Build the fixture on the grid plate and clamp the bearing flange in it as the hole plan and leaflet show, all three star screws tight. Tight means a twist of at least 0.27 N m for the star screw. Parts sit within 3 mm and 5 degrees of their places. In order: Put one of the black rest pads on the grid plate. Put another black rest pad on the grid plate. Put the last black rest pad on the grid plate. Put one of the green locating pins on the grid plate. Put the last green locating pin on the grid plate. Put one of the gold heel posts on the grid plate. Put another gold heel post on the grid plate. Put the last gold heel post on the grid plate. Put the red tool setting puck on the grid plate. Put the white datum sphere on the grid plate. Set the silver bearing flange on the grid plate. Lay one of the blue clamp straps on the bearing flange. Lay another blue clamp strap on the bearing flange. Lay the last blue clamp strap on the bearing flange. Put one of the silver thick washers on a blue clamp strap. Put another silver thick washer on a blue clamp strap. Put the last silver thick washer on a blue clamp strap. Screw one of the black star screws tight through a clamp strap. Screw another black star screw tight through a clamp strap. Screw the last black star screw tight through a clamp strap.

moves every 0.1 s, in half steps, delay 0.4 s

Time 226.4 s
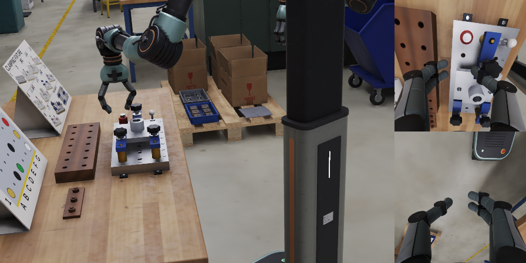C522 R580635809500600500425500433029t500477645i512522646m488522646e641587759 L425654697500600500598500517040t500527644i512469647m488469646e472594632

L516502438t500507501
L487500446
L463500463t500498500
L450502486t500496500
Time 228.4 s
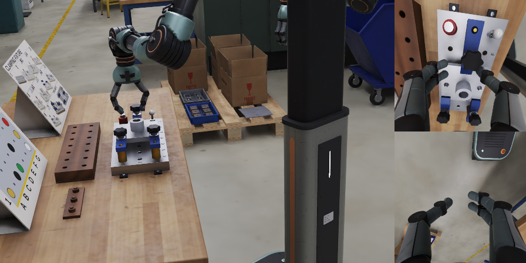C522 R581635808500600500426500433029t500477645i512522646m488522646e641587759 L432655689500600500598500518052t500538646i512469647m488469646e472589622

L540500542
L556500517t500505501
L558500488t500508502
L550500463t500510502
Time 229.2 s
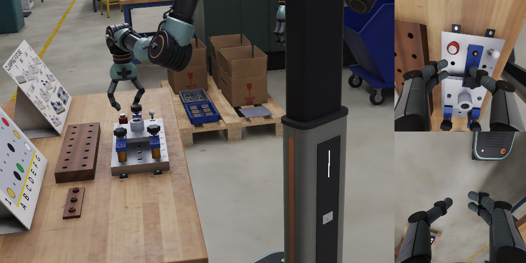C522 R580635810500600499425499433029t500477645i512522646m488522646e642587759 L434654701499600501598500518044t500530645i512469647m488469646e477595630

L448500502t500494500
L453498527t500494500
L477496551t500493500
L507498562t500498500
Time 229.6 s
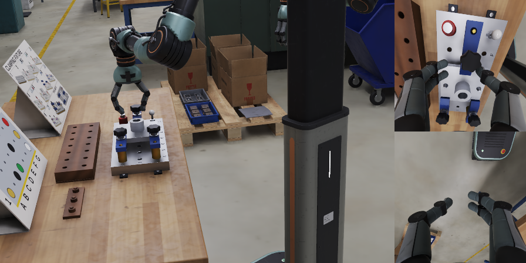C522 R581635808500600500425500433029t500477645i512522646m488522646e641587759 L432655689500600500598500518052t500538646i512469647m488469646e472589622

L535500549t500501500
L554500523t500504500
L557500497t500506501
L552500477t500509501
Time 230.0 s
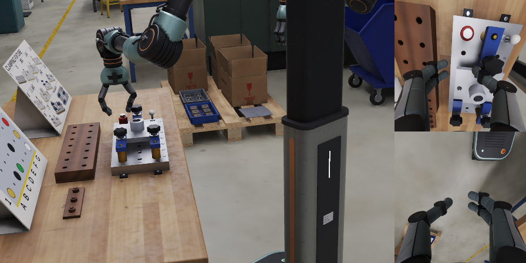C522 R580635809500600500425500433029t500477645i512522646m488522646e641587759 L425655697500600500599500517040t500527645i512469647m488469646e471593631

L537500466t500509501
L525502466t500505500
hold
L502500494t500499500
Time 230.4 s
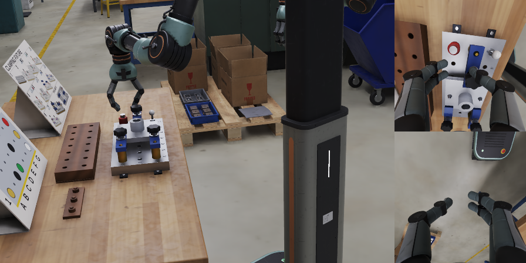C522 R580635810500600499425499433029t500477645i512522646m488522646e642587759 L434655700499600501598500518044t500531645i512469647m488469646e478596632

Lt500497500
hold
Lt500497500
Lt500497500
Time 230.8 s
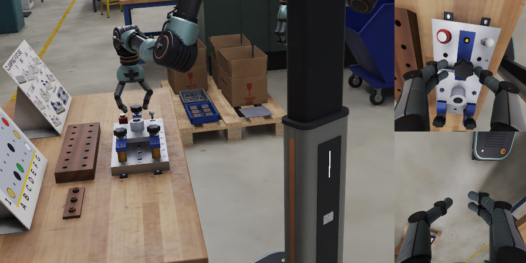C522 R581635809500600500425500433029t500477645i512522646m488522646e641587759 L437655696499600500598501518049t500536646i512469647m488469646e479595628

L507500498t500500499i500509500m500508500
L513504500t500501500i500512500m500511500
L514504501i500512500m500511500
L510502500500502500500t500496500i500501499m500500499
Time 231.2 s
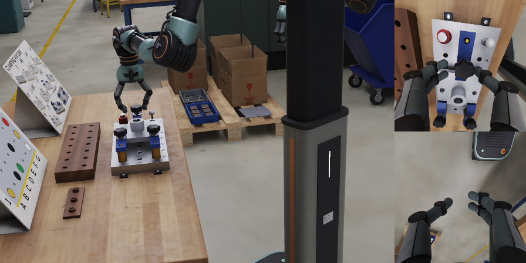C522 R580635809500600500425500433029t500477645i512522646m488522646e641587759 L438655696500600500598500518047t500533646i512469647m488469646e479595628

L506500499500508500500t500486497i500505497m500503498
L504500498500514500500t500478494i500512495m500510496
L502498497500538500500t500476492i500518494m500516495
L502498497500578500500
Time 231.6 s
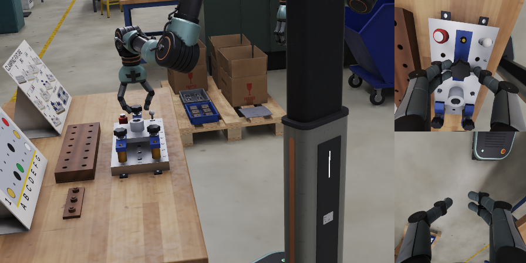C522 R580635809500600500425500433029t500477645i512522646m488522646e641587759 L439656696499600500598501517039t500534646i512477647m488478646e481596628

L501498498500606500500t500481493i500521493m500517495
L502498497501616498500t500481493
L502498497501602498500
L504498498500556500500
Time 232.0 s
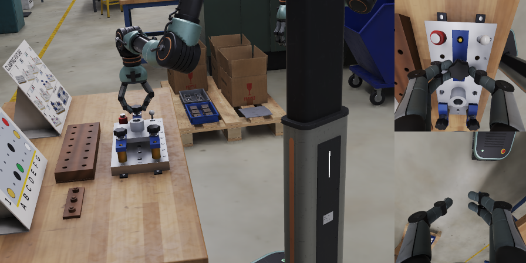C522 R580635809500600500425500433029t500477645i512522646m488522646e641587759 L439656696499600500599501487027t500522644i512478646m488480645e481596628

hold
hold
L504498498500546497500
L504498498498594499500
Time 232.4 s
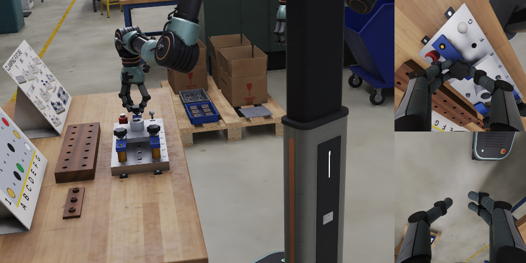C522 R580635809500600500425500433029t500477645i512522646m488522646e641587759 L439656696500600501571501429026t500522644i512478646m488480645e481595627

L502498497500616500500
L504498495500614500500
L504498495498580499500
L504498495498534499500
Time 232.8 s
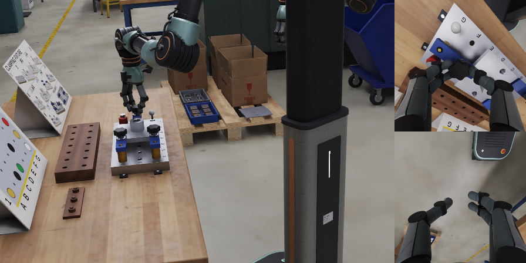C522 R580635809500600500425500433029t500477645i512522646m488522646e641587759 L439656696500600501553500415026t500522644i512478646m488480645e480595628

hold
hold
L504498495500546500500
L504498495500594500500
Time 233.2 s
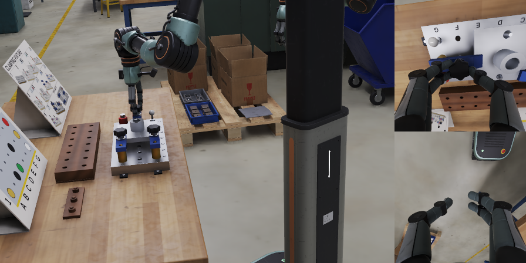C522 R580635809500600500425500433029t500477645i512522646m488522646e641587759 L438656696500600500490500401026t500523644i512478646m488480646e480595628

L504498495498616499500
L504498495498614499500
L502498494498580499500
L502498494499532502500
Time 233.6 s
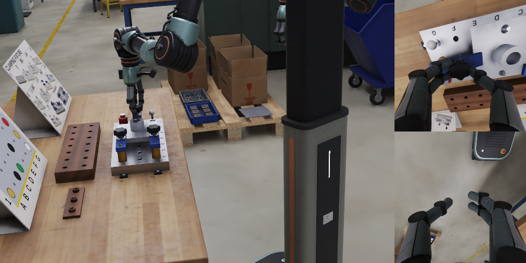C522 R580635809500600500425500433029t500477645i512522646m488522646e642587759 L438656696500600501467501406026t500523644i512478646m488480646e480595628

L503498493499508502500
hold
hold
L501498493498546499500
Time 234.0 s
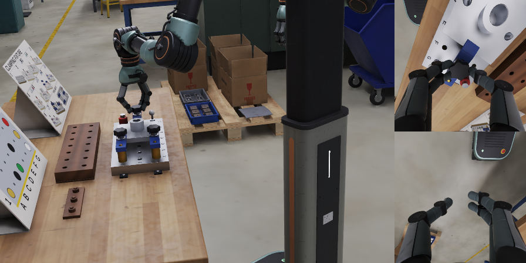C522 R580635809500600500425500433029t500477645i512522646m488522646e642587759 L438656697501600500416501446026t500523644i512478646m488481646e480596628

L502498494498592499500
L502498494500614500500
L501498496500616500500
L499498494499580502500
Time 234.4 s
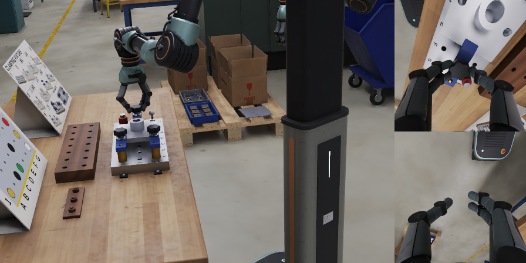C522 R580635809500600500425500433029t500477645i512522646m488522646e642587759 L439656697500600500414500450026t500523644i512478646m488481646e480596629

L499498494499536502500
hold
hold
L499498494500530500500
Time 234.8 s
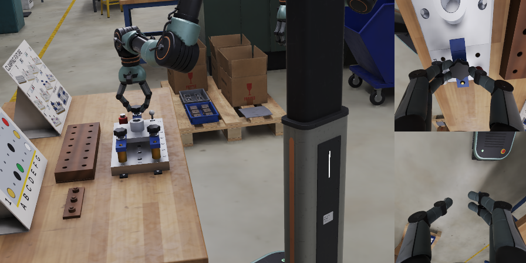C522 R580635809500600500425500433029t500477645i512522646m488522646e641587759 L439656697501600500403501525026t500523644i512478646m488481646e480596629

L499498494500560500500
L499498494499574502500
L497498495499570502500
L495498493499548502500
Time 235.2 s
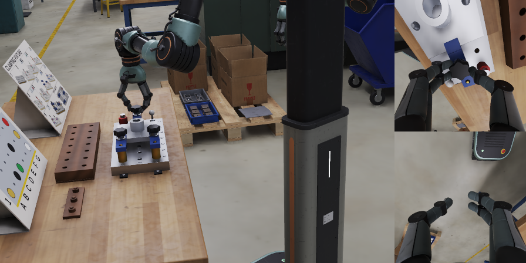C522 R580635809500600500425500433029t500477645i512522646m488522646e641587759 L439656697500600500406500533026t500523644i512478646m488481646e481596629

Lt500480492m500512495
hold
hold
Lt500490497i500511497m500506498
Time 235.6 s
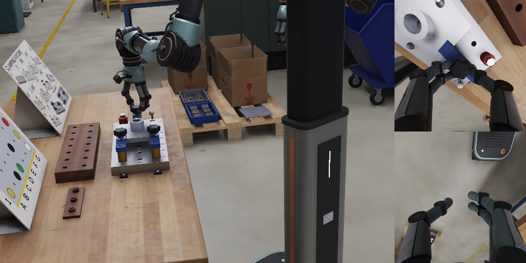C522 R581635809500600500425499433029t500477645i512522646m488522646e641587759 L440656697500600500434500575025t500523644i512478646m488483645e481596629

L494498495500500500500t500501500i500501500m500501500
L494498495500498500500t500502500i500499500m500499500
L492498494499496502500t500503500i500498500m500497500
L492498494499492502500t500503500i500497500m500496500
L495500493500480500500t500507501i500493500m500490500
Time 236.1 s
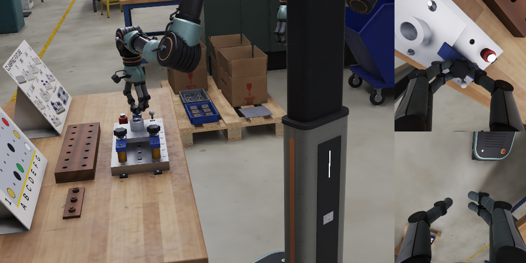C522 R581635809500600500425499433029t500477645i512522646m488522646e641587759 L440656697500600500434500575026t500523644i512477647m488483646e481596630

L497500495500448500500t500505501m500489500
L497498495500416500500m500488500
L498498496500400500500m500494501
L501498496500398500500t500501500m500499500
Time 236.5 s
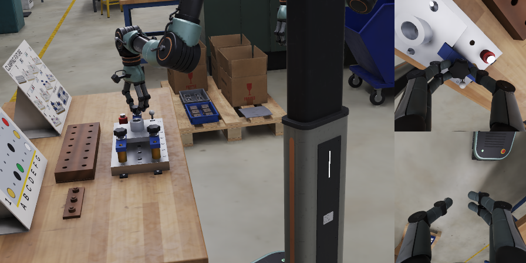C522 R580635809500600500425500433029t500477645i512522646m488522646e641587759 L439656697500600500429500570035t500528644i512474647m488477646e481596629

L502498497500398500500
L501496496500398500500m500502500
L501496496500398500500
L501498496500404500500
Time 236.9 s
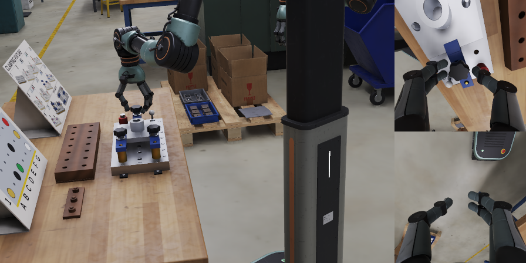C522 R580635809500600500425500433029t500477645i512522646m488522646e641587759 L438656696501600500401501512046t500531645i512469647m488467647e480596629

L502498497500438500500
L501498498500476500500
hold
hold
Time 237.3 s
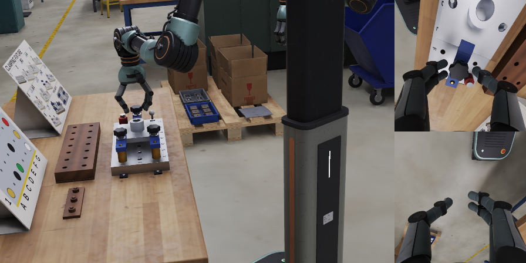C522 R580635809500600500425500433029t500477645i512522646m488522646e641587759 L439656696501600500417501444046t500532645i512469647m488469646e480595628

Lt500496500i500505500m500504500
Lt500489500i500512500m500512500
L501498498500502500500t500489500i500512500
L501498498500504500500t500495500i500504500m500504500
L501500498500510500500t500495498i500504498m500503498
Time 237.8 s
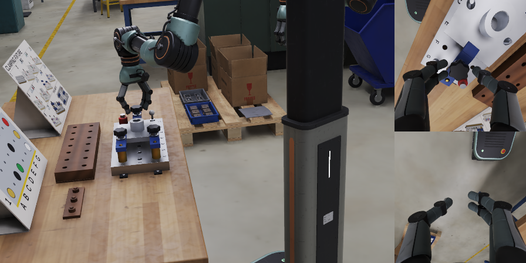C522 R580635809500600500425500433029t500477645i512522646m488522646e641587759 L439656696501600500424501435044t500531645i512469647m488470646e480595628

L500500497500518500500t500485494i500510496m500510496
L501500498500530500500t500477490i500517493m500517494
L500498500500538500500m500517494
L500498500500530500500t500477490i500518494m500519494
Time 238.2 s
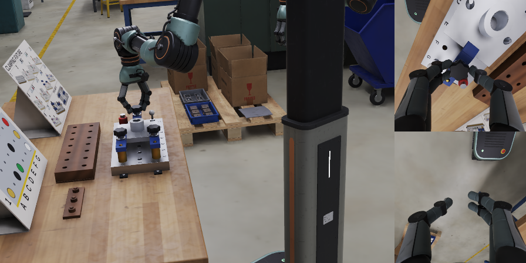C522 R580635809500600500425500433029t500477645i512522646m488522646e641587759 L439656696501600500422501438031t500525646i512477647m488476647e480595628

hold
Lm500518494
hold
L501498498500510500500
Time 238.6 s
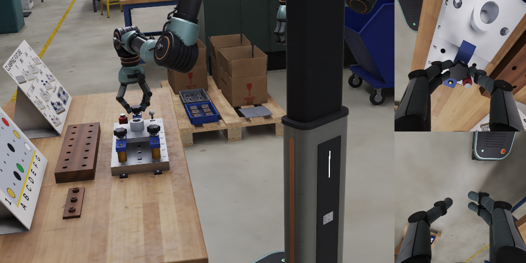C522 R580635809500600500425500433029t500477645i512522646m488522646e641587759 L438656696501600500410501455028t500523645i512478646m488477646e480596628

L501498498500548500500
L503498500500580500500
L502498494500564500500
L502498491499530502500t500479492i500521493m500513496
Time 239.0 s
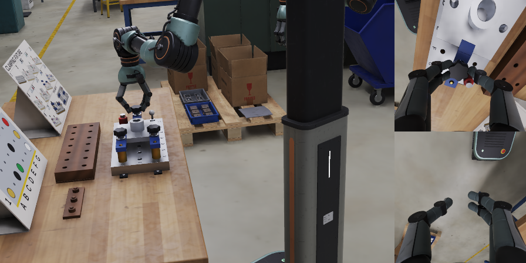C522 R580635809500600500425500433029t500477645i512522646m488522646e641587759 L438656696501600500409501458028t500523645i512478646m488478646e480596629

L502498488
hold
Lt500484494i500517495m500508497
Lt500494498i500506499m500503499
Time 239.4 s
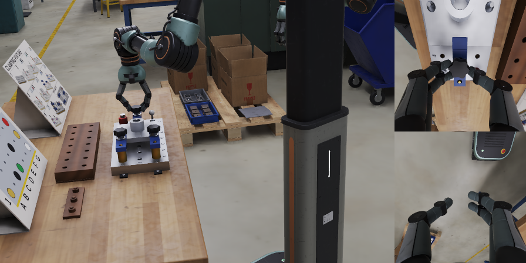C522 R580635810500600499425499433029t500477645i512522646m488522646e642587759 L438656698500600500400500496025t500521644i512476647m488482645e480596629

L502498488498502499500t500501500i500499500m500499500
Lt500502500i500498500m500498500
Lt500503500i500497500m500497500
Lt500504500i500496500m500496500
L500496490t500509501i500494500m500489500
L503480490m500488500
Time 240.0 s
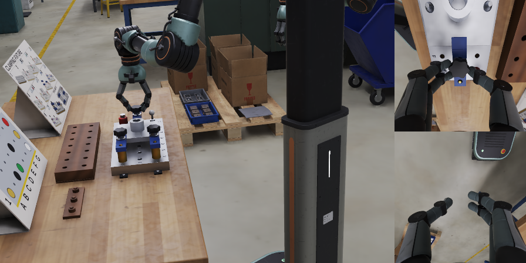C522 R580635809500600499425499433029t500477645i512522646m488522646e642587759 L439656698501600500400501496028t500523645i512475647m488481646e480596629

L509460492m500489500
L524438489m500496500
L540424486m500501500
L555416480m500502500
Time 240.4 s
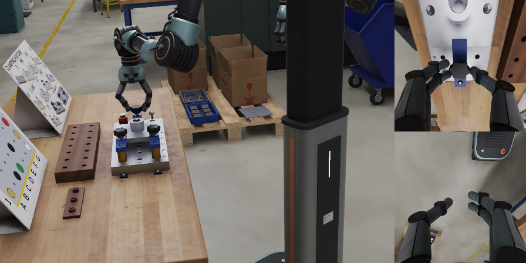C522 R580635809500600500425500433029t500477645i512522646m488522646e641587759 L439655696501600499400501496041t500529645i512470647m488473646e479595628

L564420477
L566428476
L560438476
L546456481
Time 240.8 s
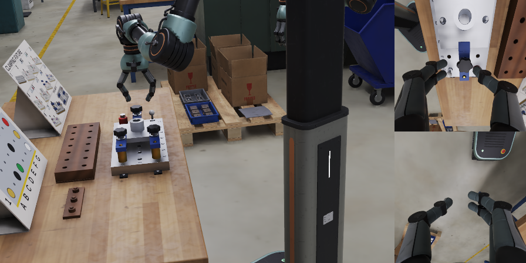C522 R580635809500600500425500433029t500477645i512522646m488522646e641587759 L444642694500600499400500497048t500533646i512468647m488467647e475590620

L530472488
L515486494
L505494497
hold
